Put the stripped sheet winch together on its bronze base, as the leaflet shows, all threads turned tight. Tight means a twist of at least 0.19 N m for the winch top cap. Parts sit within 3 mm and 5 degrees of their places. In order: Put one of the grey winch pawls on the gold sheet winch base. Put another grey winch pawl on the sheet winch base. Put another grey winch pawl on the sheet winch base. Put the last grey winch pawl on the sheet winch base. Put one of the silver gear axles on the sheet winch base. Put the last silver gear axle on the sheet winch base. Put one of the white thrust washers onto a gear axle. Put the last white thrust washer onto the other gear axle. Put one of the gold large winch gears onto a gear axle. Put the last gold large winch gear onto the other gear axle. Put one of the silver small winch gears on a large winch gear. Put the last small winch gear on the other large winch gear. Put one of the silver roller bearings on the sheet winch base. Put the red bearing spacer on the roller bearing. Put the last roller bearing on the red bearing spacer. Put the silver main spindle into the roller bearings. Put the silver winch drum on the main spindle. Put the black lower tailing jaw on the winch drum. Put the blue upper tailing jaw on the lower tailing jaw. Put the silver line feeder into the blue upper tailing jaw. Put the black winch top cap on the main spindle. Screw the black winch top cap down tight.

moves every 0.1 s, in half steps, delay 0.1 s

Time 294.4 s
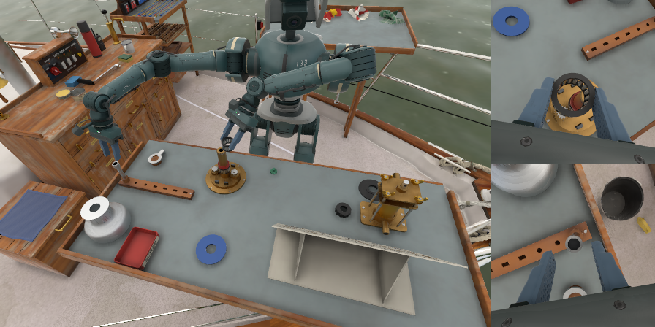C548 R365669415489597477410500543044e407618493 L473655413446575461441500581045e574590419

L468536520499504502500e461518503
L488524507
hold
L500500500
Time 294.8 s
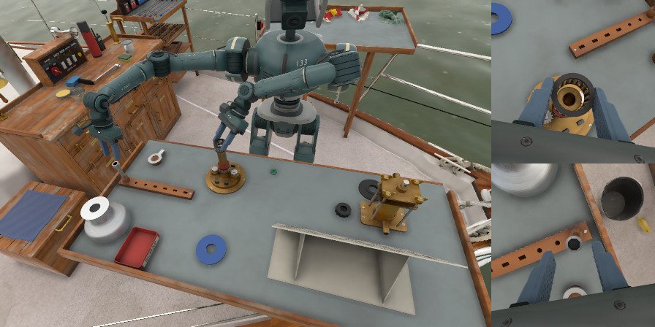C548 R365669415489597477409500543044e407618493 L467660416445574461443500582045e565594420

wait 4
R498500499 L502500501
hold
hold
hold
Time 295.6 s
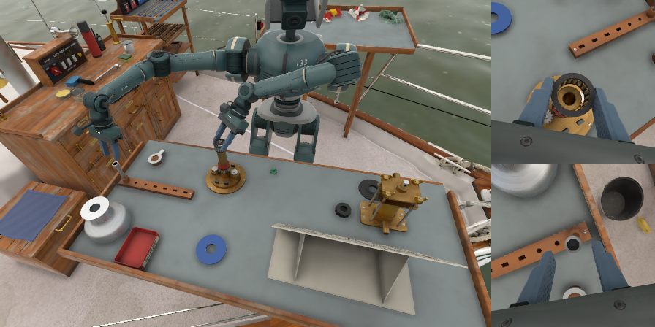C548 R365669415489597477410500543044e407618493 L467661417445574462443500582045e565594420

L501502498
L499506497
L499510497
L500510500
L501512503
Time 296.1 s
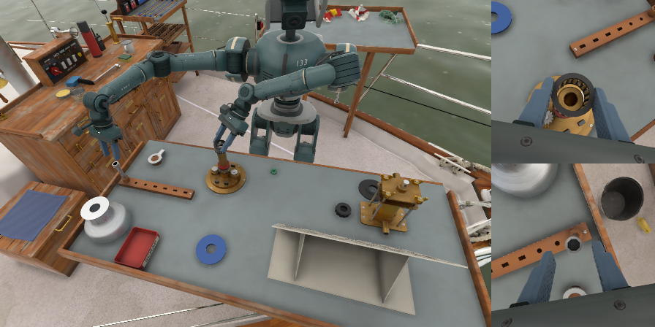C548 R365669415489597477410500543044e407618493 L467662416445574461443500582045e565594420

L501512503
L500512500
L500512500
L500512500
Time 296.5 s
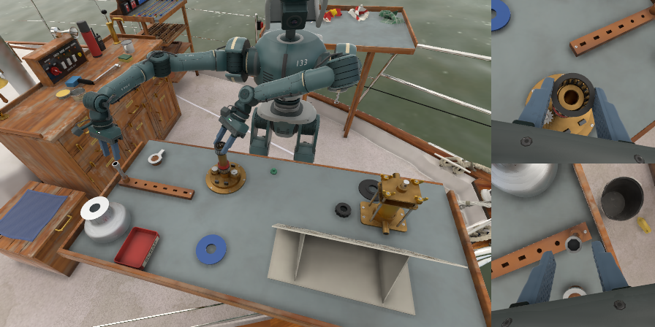C548 R365669415489597477409500543044e407618493 L467664416445574462443500582045e565596420

L500510500
L500506500
hold
hold
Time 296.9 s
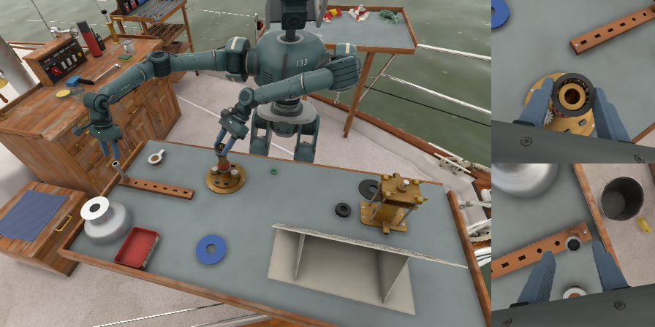C548 R365669415489597477409500543044e407618493 L467666416445574462443500582045e564597419

R498504499 L500502500
R495522491 L500516500
R494540486 L500532500
R495544488 L500544500
R496534496 L500544500e488522496
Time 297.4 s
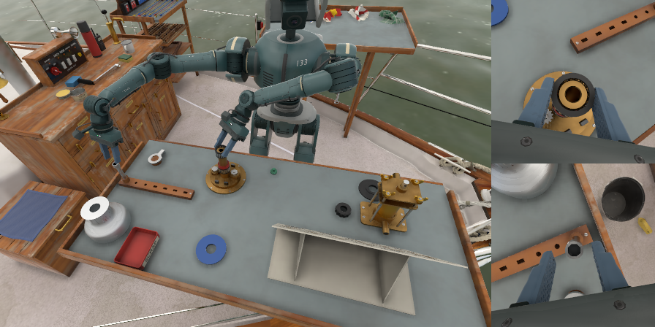C548 R364673413489597477410500543044e408620491 L467670416445574462443500582045e563599419

R500524500 L500542500e488522496
R500518500 L500538500e490518497
R500510500 L500528500e493518496
L500518500e497512496
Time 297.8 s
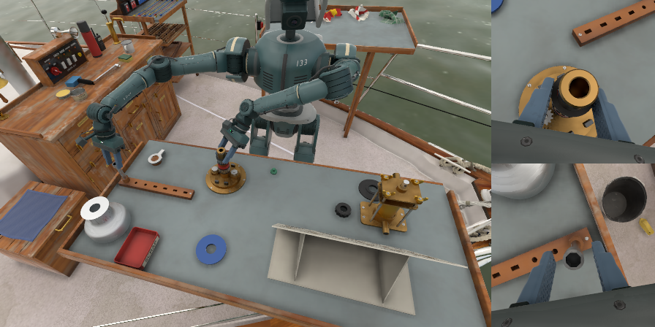C548 R364679412489597477410500543044e408622490 L467679416445574462443500582045e561604418

hold
hold
L500500500
R500500500500500500471 L500500500500500500511
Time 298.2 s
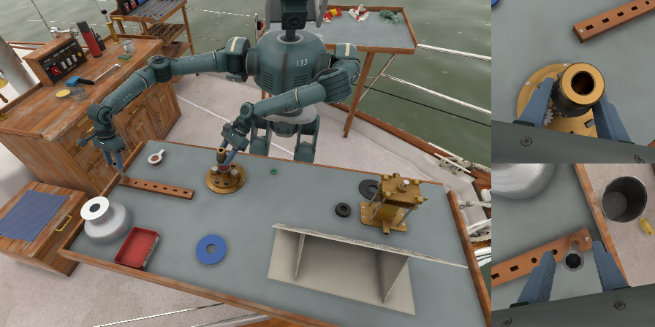C548 R364679412489597477410500543044e408622490 L467681416445574462443500582045e560605417

hold
hold
hold
hold
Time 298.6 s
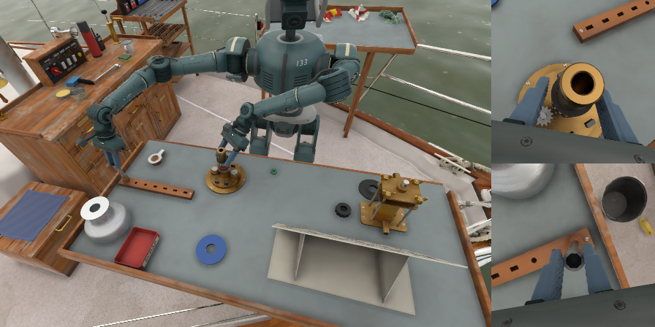C548 R364679412489597477410500543023e408622490 L467681416445574462443500582056e560605417

hold
R500488500 L505488503
R500468500 L513468509500498500500
R503444499 L534458521500494500508
R503424499 L563462536501490498500e537458503
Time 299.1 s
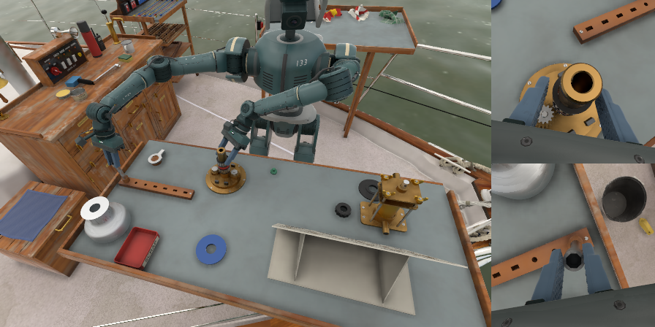C548 R363677412489597477410500543023e408621490 L468678417445574461443500582056e562603417

R518420500 L587474527501484498518e547462499
R542424501 L600486505500474500500e556472494
R565438503 L605498478502468501515e560482492
R585450504 L607506459503464499500e565490490
